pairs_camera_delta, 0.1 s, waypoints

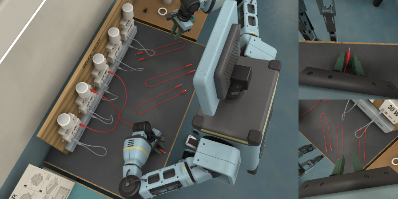R 130 -331 1374, -25 49 83, -55 -78 30, 24. L 60 266 1432, 46 60 66, -57 76 -30, 24. Base. Camera 1446, 1 -36 -93

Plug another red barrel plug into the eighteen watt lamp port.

R: position x=+0 y=+0 z=+0 | L: position x=+0 y=+1 z=+2 rotation rx=+0.2 ry=+0.0 rz=+0.0 grip=-24 | base forward=+0 left=+0 turn_left=+0.0
